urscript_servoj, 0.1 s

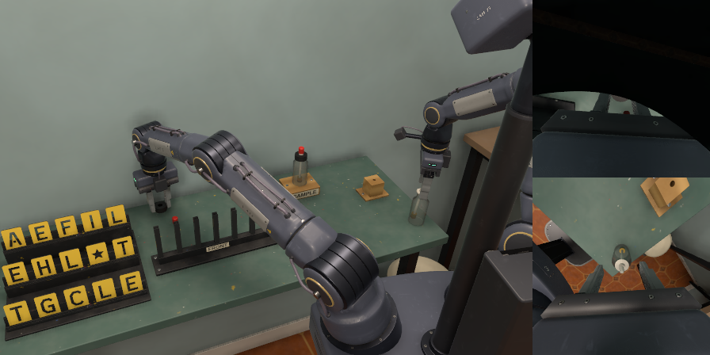R joints -28 22 -15 112 -17 52 139, 403 -147 120, 0 1 -100, 90 -43 0, 65. L joints 29 59 -8 35 -10 75 -12, 575 548 24, 0 0 -100, 32 -95 0, 35. Torso joints 518. Base. Camera -551 468 894, 80 -16 -58, -19 -98 1
servoj([-0.4814, 0.3897, -0.2691, 1.9473, -0.2919, 0.9135, 2.4278]) # right
rq_move(104) # right
servoj([0.5126, 1.0375, -0.1329, 0.6178, -0.1809, 1.3014, -0.2086]) # left
rq_move(175) # left
set_torso([0.518])
set_base([0.000, 0.000, 0.0000])

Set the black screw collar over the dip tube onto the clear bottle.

servoj([-0.4504, 0.3690, -0.2596, 1.9692, -0.2636, 0.8676, 2.3882]) # right
servoj([0.4811, 0.9747, -0.1425, 0.6736, -0.1800, 1.3154, -0.1601]) # left
rq_move(255) # left
set_base([0.000, 0.000, -0.0001])
